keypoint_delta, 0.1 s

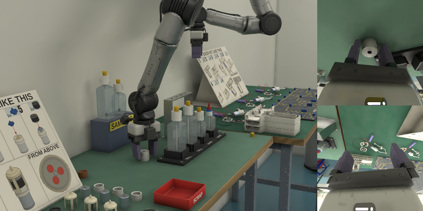R 167 197 1950, 0 100 0, 15 0 99, 94. L -54 456 1363, 0 100 0, 85 0 52, 48. Base. Camera 479, 0 21 98, 100 2 0

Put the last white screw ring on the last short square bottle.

R500500500 L500500500478499486522499514 B500500500
